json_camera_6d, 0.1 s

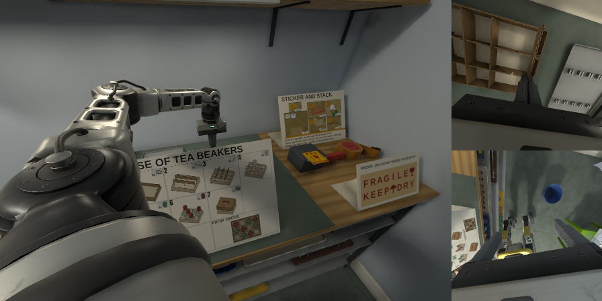R 365 123 43, 0 80 59, 62 47 -63, 110. L -56 -15 694, 1 83 56, -96 16 -23, 2. Base. Head 52 36. Camera 523, 0 -80 -59
{"right": {"position": [0.365, 0.123, 0.043], "rotation": [0.788, -0.366, 0.494, 0.615, 0.468, -0.635], "gripper": 0.110}, "left": {"position": [-0.056, -0.015, 0.694], "rotation": [0.277, 0.537, -0.797, -0.961, 0.160, -0.226], "gripper": 0.002}, "base": [0.000, 0.000, 0.000], "head": [0.909, 0.636]}

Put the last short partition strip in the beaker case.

{"right": {"position": [0.365, 0.123, 0.043], "rotation": [0.789, -0.365, 0.495, 0.615, 0.468, -0.635], "gripper": 0.110}, "left": {"position": [-0.024, -0.006, 0.704], "rotation": [0.273, 0.531, -0.802, -0.962, 0.165, -0.218], "gripper": 0.000}, "base": [0.000, 0.000, 0.000], "head": [0.909, 0.636]}
